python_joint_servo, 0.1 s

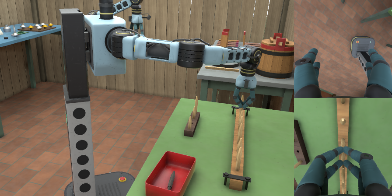R joints 90 50 -96 66 93 -84 52, 569 -368 139, 0 0 -100, 81 -58 0, 0, tips 18 -6 131, 19 7 132, -19 8 131, -19 -8 131. L joints -61 81 90 126 104 -116 121, 308 397 305, 0 0 -100, 0 -100 0, 112, tips 19 66 131, 19 -66 131, -19 -66 131, -19 66 131. Torso joints 681. Base. Camera -198 -1351 642, 29 88 -38, 95 -31 1
right.servo_j([1.568, 0.870, -1.683, 1.160, 1.618, -1.461, 0.905])
right.gripper.move(0.000)
right.move_thumb(0.018, -0.006, 0.131)
right.move_index(0.019, 0.007, 0.132)
right.move_middle(-0.019, 0.008, 0.131)
right.move_ring(-0.019, -0.008, 0.131)
left.servo_j([-1.059, 1.420, 1.566, 2.200, 1.822, -2.016, 2.106])
left.gripper.move(0.112)
left.move_thumb(0.019, 0.066, 0.131)
left.move_index(0.019, -0.066, 0.131)
left.move_middle(-0.019, -0.066, 0.131)
left.move_ring(-0.019, 0.066, 0.131)
torso.move(0.681)
base.move(0.000, 0.000, 0.000)

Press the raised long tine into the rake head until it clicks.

right.servo_j([1.546, 0.862, -1.684, 1.146, 1.614, -1.439, 0.900])
right.move_thumb(0.019, -0.002, 0.130)
right.move_index(0.019, 0.001, 0.129)
right.move_middle(-0.019, 0.003, 0.130)
right.move_ring(-0.019, -0.002, 0.130)
left.servo_j([-1.060, 1.424, 1.565, 2.198, 1.821, -2.015, 2.108])
